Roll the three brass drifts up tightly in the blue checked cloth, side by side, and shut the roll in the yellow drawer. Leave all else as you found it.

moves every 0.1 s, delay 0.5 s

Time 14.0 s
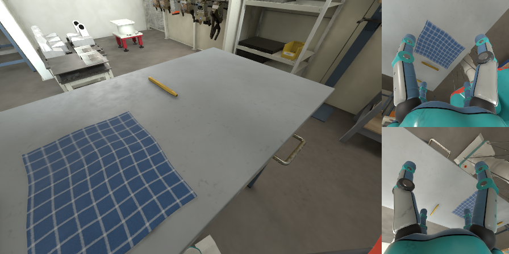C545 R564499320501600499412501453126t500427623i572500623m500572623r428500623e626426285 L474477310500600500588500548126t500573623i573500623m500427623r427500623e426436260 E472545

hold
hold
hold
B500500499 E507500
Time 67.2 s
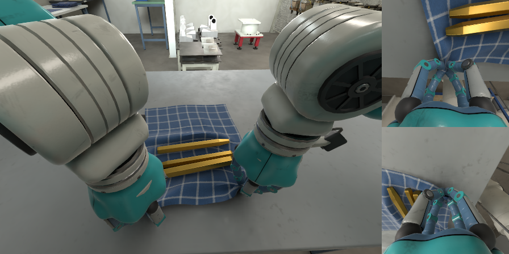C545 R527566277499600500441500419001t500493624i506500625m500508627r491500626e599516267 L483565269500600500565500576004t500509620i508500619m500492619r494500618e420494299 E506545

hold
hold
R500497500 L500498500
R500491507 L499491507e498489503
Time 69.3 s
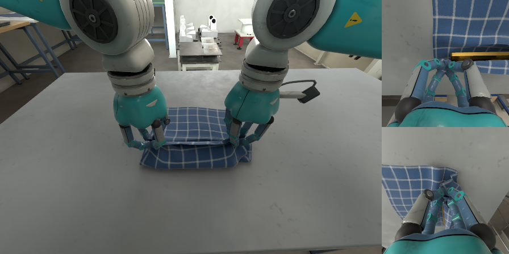C545 R526560301500600500431500428001t500493624i506500625m500508627r491500626e595507276 L481560300500600500569500572004t500509620i508500619m500492619r494500618e413482301 E506545

Rt500484499i518500498m500517496r485500497 Lt500516503i517500504m500483504r482500504
Rt500479501i521500500m500520497r482500498 L500498499t500518504i520500505m500480505r479500505
Rt500480501i523500501m500522498r480500499 Lt500515503i519500504m500482504r481500504
Rt500492500i511500501m500511500r490500500 Lt500506501i509500502m500492502r491500502
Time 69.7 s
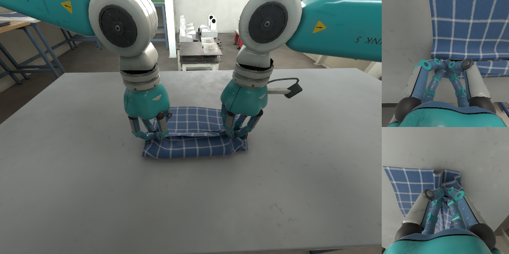C545 R526564309500600500431500428001t500493624i506500625m500508627r491500626e592506277 L481563308500600500569500572004t500509620i508500619m500492619r494500618e414483301 E506545

Rt500499500m500504501r497500501 Lt500501500i502500500m500498500
R500496502t500501500i499500500m500500501r500500501 L499496502t500499500
R503486514500500501500t500507498i490500497m500490497r509500497 L497486516r501500500
R506477528t500513495i481500493m500481493r518500493 L495478533
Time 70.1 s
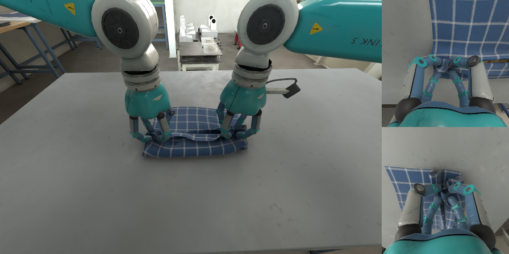C545 R526564310500600500431500428030t500477623i521500622m500520623r479500622e591506277 L481564309500600500569500572033t500524623i522500623m500478623r478500622e415482302 E506545

R509483538t500513496i482500493m500482493r518500493 L495484545
R509495542t500495502i507500503m500507503r494500503 L496496551
R509501544 L497502552
R509502541 L498502548
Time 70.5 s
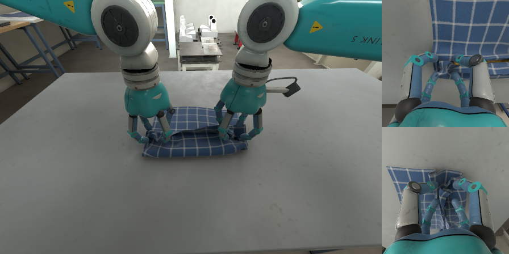C545 R526563311500600500431500428042t500473623i527500623m500528623r472500623e591506278 L481563310500600500569500572041t500527623i527500623m500473623r473500623e415482302 E506545

R506500524 L498500529
R502499507
L500498499
hold
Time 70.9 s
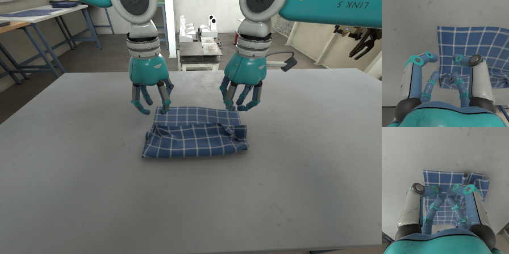C545 R530559328500600499431499428023t500480621i517500620m500517620r483500620e588500282 L479558331500600500569500572041t500527623i527500623m500473623r474500623e416479302 E506545

R500501500 L500501500
R502514504 L500514503
R503526507 L500526504
R502525505 L500525502
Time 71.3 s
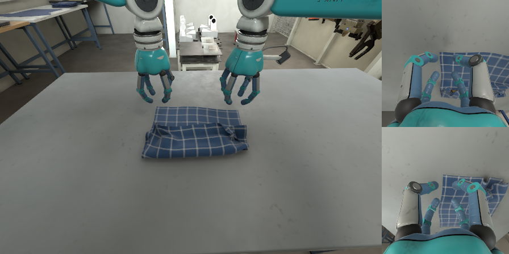C545 R532559337500600499431499427040t500473623i526500623m500527623r474500623e581497285 L478559341500600499570500572041t500527623i527500623m500473623r474500623e422481303 E506545

R501518501 L499518501
R501509499 L500509499
hold
Lr498500501
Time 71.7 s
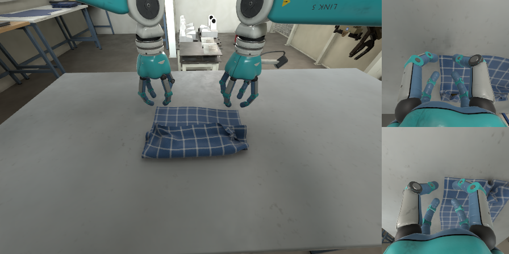C545 R533564339500600499431500428040t500473623i527500623m500527623r474500623e580497284 L478563342500600500569500572041t500527623i527500623m500473623r474500623e423482303 E506545

hold
R500502499t500503500i497500500m500496500r504500500 Lt500496500i497500500m500503500r502500501
R498502498t500504500i496500500 L501503497i496500500m500504500r503500500
R497501496t500508500i492500500m500496500r505500500 L502502495t500495500i492500500m500508500
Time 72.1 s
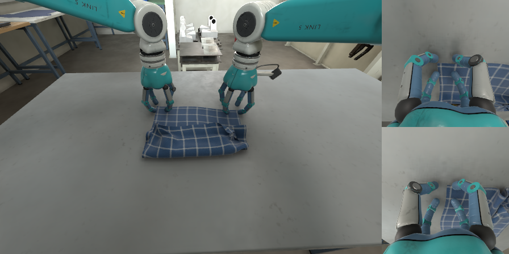C545 R533570340500600500431500427040t500473623i526500623m500526623r474500623e576500284 L478569343500600500569500572040t500527623i527500623m500473623r475500622e426487303 E506545

R496501495t500504500i496500500m500496500r505500500 L503502494t500496500i496500500m500504500r503500500
R496501494t500507500i493500500m500493500r509500500 L504501494t500492500i493500500m500507500r507500501
R496501494t500505499i494500498m500493498r507500498 L505501493t500490500i490500500m500509500r510500501
R496501494t500514494i481500491m500482491r519500490 L504501494t500496499i493500498m500507498r505500499
R496500494t500522487i470500480m500471480r530500479 L504502494t500486492i478500488m500522488r519500489
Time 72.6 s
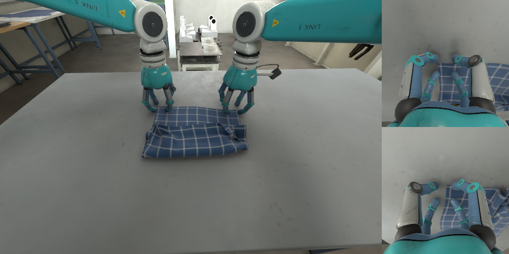C545 R533570340500600500431500427035t500475623i525500623m500524623r476500623e576500284 L478569343500600500569500572036t500524623i525500623m500475623r476500622e426487302 E506545

R496499495t500521486i471500478m500471479r529500478 L504501494t500478485i469500477m500532477r529500478
Ri475500482m500476483r523500483 Lt500478486i470500477m500530477r529500478
R499498498t500516489 Lt500482488i474500480m500526480r526500480
R499494497 L500495497i475500480
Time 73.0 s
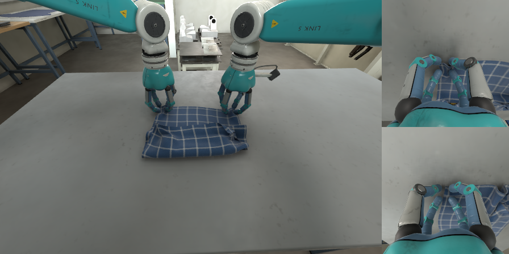C545 R531570338500600500431500427021t500483622i517500622m500517622r483500623e577501283 L480569341500600500569500572020t500516623i518500623m500482623r483500623e426487302 E506545

R500489496i475500480m500476481r522500482 L500490496t500482487
R501487495t500517488 L500487495
R500488495m500475481r522500482 L500488496r526500479
R500492497 L499492497
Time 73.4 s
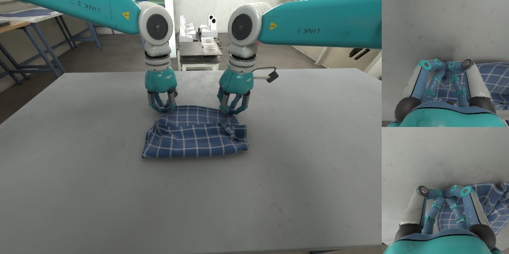C545 R530570336500600500431500427004t500491619i508500618m500509618r494500617e577501283 L482569339500600500569500572002t500508619i507500618m500493618r491500619e427487302 E506545

Lm500526479
Ri474500480 L500498499
Rr523500482
hold
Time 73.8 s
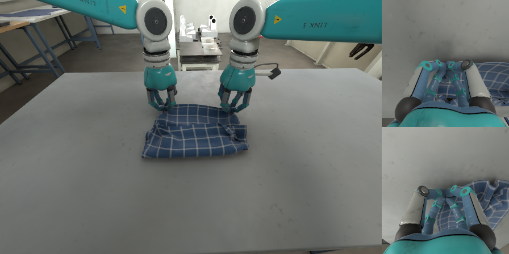C545 R530567335500600500431500428004t500491619i508500619m500509619r494500618e579500283 L482566338500600500569500572002t500509620i505500618m500494619r491500619e425485302 E506545

Lt500481486
hold
Rm500475480
hold
hold
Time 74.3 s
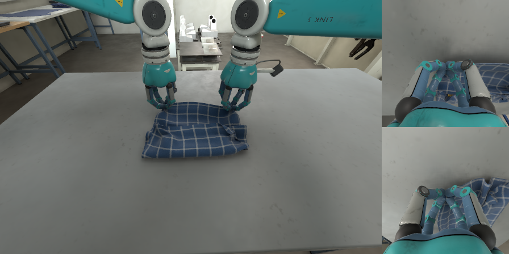C545 R530566335500600500431500428004t500491619i508500619m500508619r494500618e580500283 L482564337500600500569500572002t500509620i505500618m500494619r491500619e424484303 E506545

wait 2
R497481497 L498482494
R495464495 L496465488
R494458490 L495460483
R495462483 L496464478
R498469475 L498470471r527500479
R499477467i474500479 L500476465
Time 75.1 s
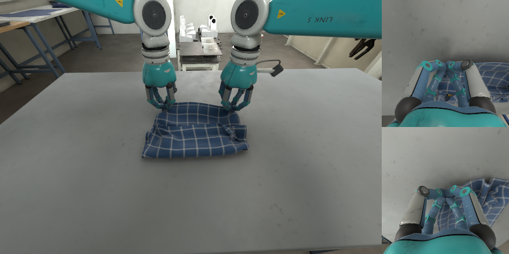C545 R530565334500600499431500428004t500491619i508500619m500508619r494500618e580500283 L481564337500600500569500572002t500509620i505500618m500493619r491500619e424484303 E506545

R500484461r523500481e518506493 L500482462
R500488459e516508492 L500487460m500526478
R500494459e514509492 L500493459
R501500460e512510491 L501499459
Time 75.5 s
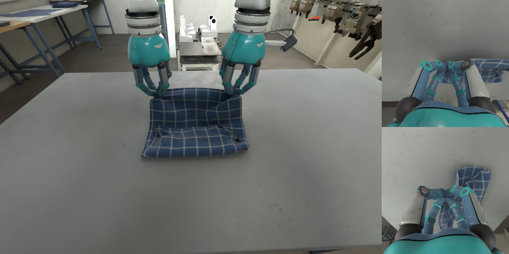C545 R528548329500600500431500428004t500491619i508500619m500508619r494500618e585494285 L480548329500600500569500572002t500509620i505500618m500494619r491500619e417475303 E506545

R501507459e510514490 L501505459
R501512461 L500511460
R500518466 L500517464
R500522472 L500521469e507516500
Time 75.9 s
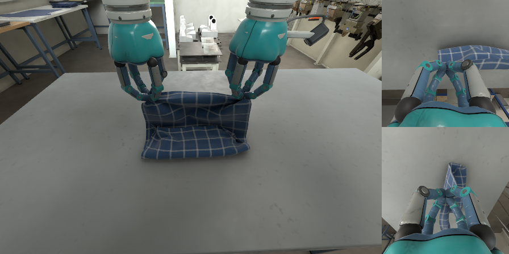C545 R527542313500600501431500428004t500491619i508500619m500508619r494500618e593495282 L480541312500600500569500572002t500509620i505500618m500494619r491500620e411469302 E506545

R500526479499500499500 L500526477e508519499
R500528485 L501529484e507522498
R500527489 L500527489e505521497
R500524491 L500524490e503519497
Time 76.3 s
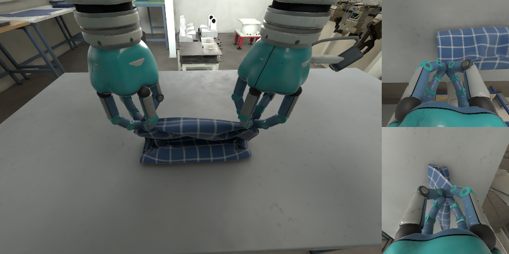C545 R528546295499600500431500428004t500491619i508500619m500508619r494500618e598501278 L480545295500600500569500572002t500509620i505500618m500494619r491500620e411471302 E506545

R500521491 L500521491e503517497
R500517491 L500517491e503514497
R500509494 L500509494e502508498
hold
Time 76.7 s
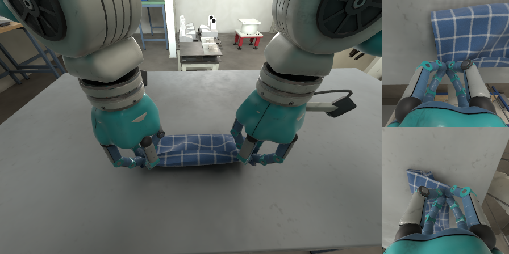C545 R528558287500600500431500428004t500491619i508500619m500508619r495500618e599508273 L481557286500600500569500572002t500509620i505500618m500494619r491500620e414480302 E506545

hold
hold
hold
hold
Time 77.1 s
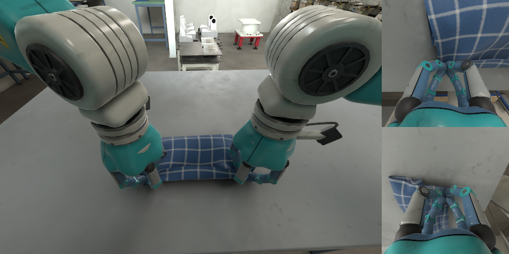C545 R528567284500600499431500428004t500491619i508500619m500508619r495500618e600513270 L481566283500600500569500572002t500509620i505500618m500494619r491500620e415487301 E506545

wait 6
Rt500517488i475500480m500476481r521500482 Lt500481487i478500482m500525480r526500480
Rt500507495i486500490m500487491r510500492 Lt500491494i489500492m500513490r515500490
Rt500492501i506500500m500506501r491500502 Lt500508500i509500502m500493500r495500500
Rt500483504i517500504m500518504r479500505 Lt500517503i521500505m500481504r483500503
Rt500481504i519500504m500520504r477500505 Lt500518502i524500505m500479504r481500503
Rt500488503r484500504 Lt500512502i518500504m500484503r485500503
Ri507500501m500507501 Lt500504500i508500501m500493501r493500501
Ri502500500m500501501r498500501 Li502500500
Rt500501500 Lt500499500
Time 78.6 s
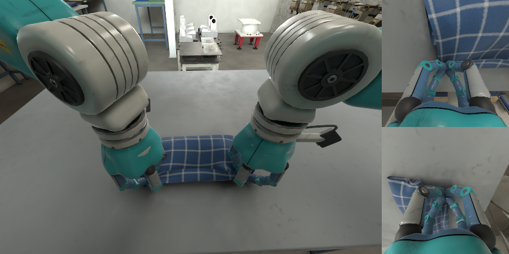C545 R528567283500600500431500428006t500490619i510500619m500509619r493500618e600513269 L481566282500600500569500572005t500511621i506500618m500492619r490500620e416488300 E506545

Rm500499500e498509494
Re497516488
R502496499t500496500i504500500m500504500r497500500e498515488 L499496500
R511482499501500500500t500491500i509500500m500509500r492500500e508502494 L492482501
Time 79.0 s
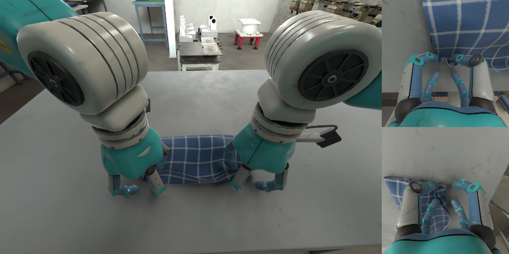C545 R528567283500600499431500428041t500473623i527500623m500527623r473500623e600513269 L481566282500600500569500572041t500527623i527500623m500474623r473500623e416488300 E506545

R521470498i508500500e517494495 L484470502r501500500
R534476495e529493487 L472472503
R545490489 L463482503
R549496487 L458488503
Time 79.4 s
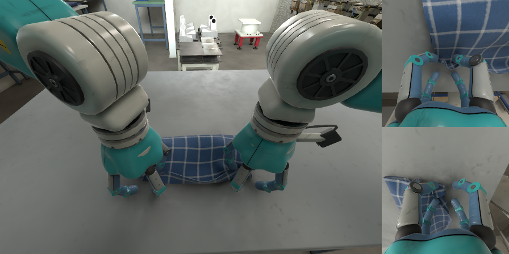C545 R528567283500600499431499428040t500473623i527500623m500527623r473500623e599517267 L481566282500600500569500572040t500527623i527500623m500473623r473500623e416488300 E506545

R548497487 L457490502
R548498486 L456490502
R548498485500500499500 L457490503e461478475
R548498483501500499500 L457491503e462477472
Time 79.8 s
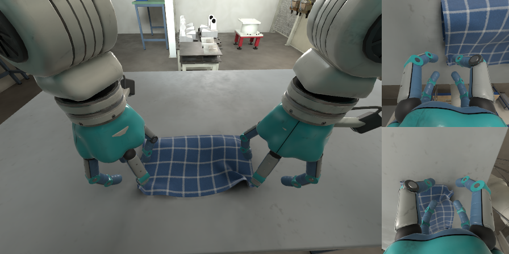C545 R537559283499600500431500428056t500465624i535500623m500535623r466500624e607516262 L474557283500600500569500572040t500527623i527500623m500473623r473500623e407480300 E506545

R547499481502500500500 L460491502e466480470
R546500478503500500500 L475494501e481488481
R544499477504500500500
R544500475504499500500
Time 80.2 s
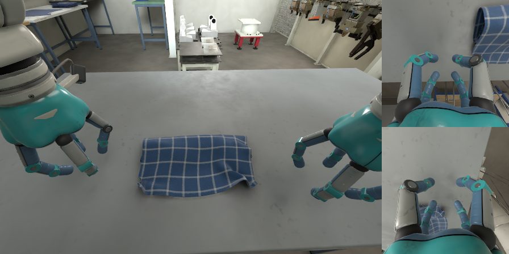C545 R559558277499600500431499428058t500465624i535500623m500536623r465500624e626510249 L455553285500600500569500572040t500527623i527500623m500473623r474500623e388472292 E506545

R543500474504499499500
R542500473505500499500
R541500472505500500500
R542500472504500500500
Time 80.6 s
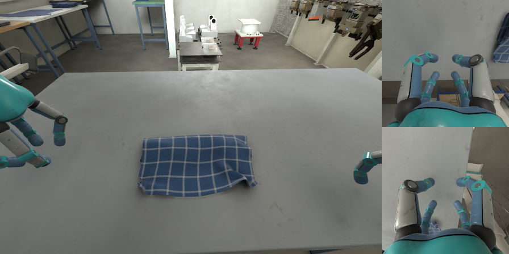C545 R580558269500600502431501428058t500465624i536500623m500536623r465500624e642497230 L439550286500600500569500572040t500527623i527500623m500473623r474500623e375464280 E506545

R542501474505500500500
R538507476506500500500
R533512478507500500500
R520511486506500500500
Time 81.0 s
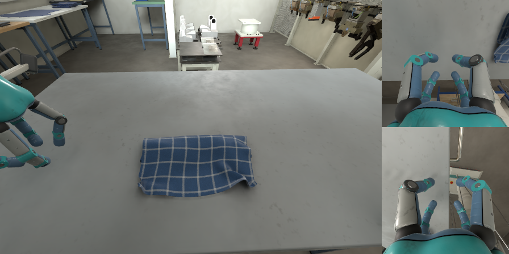C545 R599558258500600509431506428058t500465624i536500623m500536623r465500624e649474211 L439550286500600500569500572040t500527623i527500623m500473623r474500623e375464280 E506545

R507508495505500500500
R501507499504500500500
R499507499504499501500
R500507499504499501500e501512491
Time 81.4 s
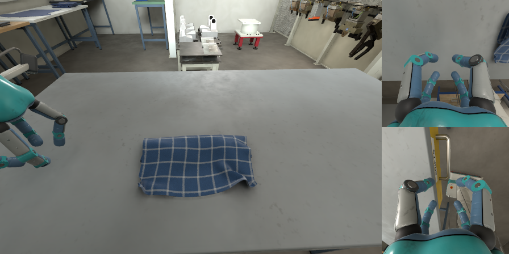C545 R617560247500599516431512429058t500465624i536500623m500536623r465500624e647450205 L439550286500600500569500572040t500527623i527500623m500473623r474500623e375464281 E506545

R501507499504500500500e502513484
R500507498505500500500e501518477
R502507498505501500500e500520472
R504510498506501500500e498526463
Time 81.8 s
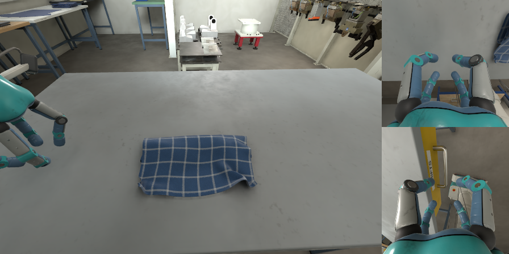C545 R622565243499597524431517430058t500465624i536500623m500536623r465500624e646449204 L439550286500600500569500572040t500527623i527500623m500473623r474500623e375464281 E506545

R504520499510500499500e492546446
R502529499514500500500e479565434
R502535499517501500500e466571434
R501534499516501500500e460565449
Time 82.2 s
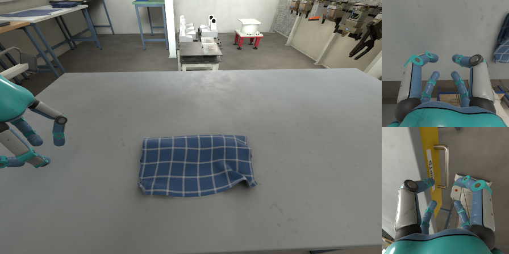C545 R622568243498595530432521430058t500465624i536500623m500536623r465500624e647455198 L439550286500600500569500572040t500527623i527500623m500473623r474500623e375463280 E506545

R500521500510500500500e473538473
R499507500e490513491
R499500500501500499500e498502498
hold
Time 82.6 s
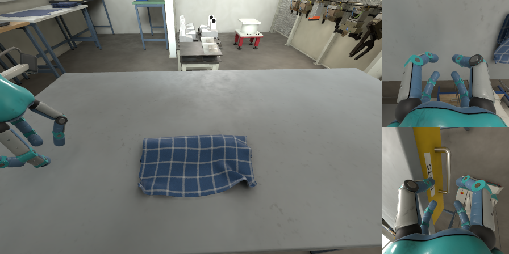C545 R623577243498590544431531434058t500465624i536500623m500536623r465500624e643474176 L439550286500600500569500572040t500527623i527500623m500473623r474500623e375463280 E506545

R500499499500500500500
hold
hold
hold
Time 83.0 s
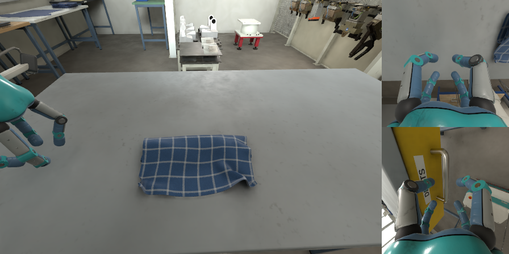C545 R623587244498582557431540440058t500465623i536500623m500536623r465500624e632491163 L439550286500600500569500572040t500527623i527500623m500473623r474500623e375464281 E506545

hold
R500499500 L500499501
hold
hold
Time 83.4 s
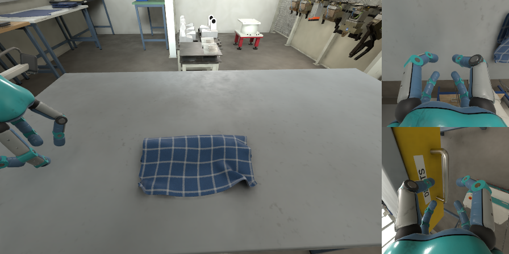C545 R623587244499582557431541440058t500465623i536500623m500536623r465500624e632491163 L439550286500600500569500572040t500527623i527500623m500473623r474500623e375464281 E506545

hold
R500511509e497517505
R500523518e494532511
R500523518e493531512
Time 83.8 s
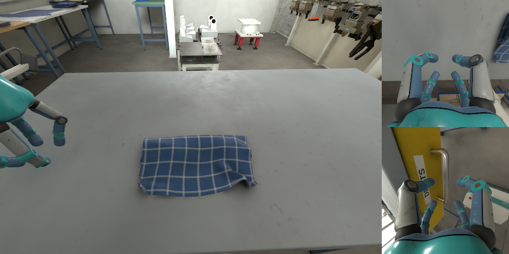C545 R623587244499582557431541440058t500465623i536500623m500536623r465500624e632491163 L439550286500600500569500572040t500527623i527500623m500473623r474500623e375464281 E506545

R500518513e493523509
R500515510e493520507
R500513509e493518506
R500507505
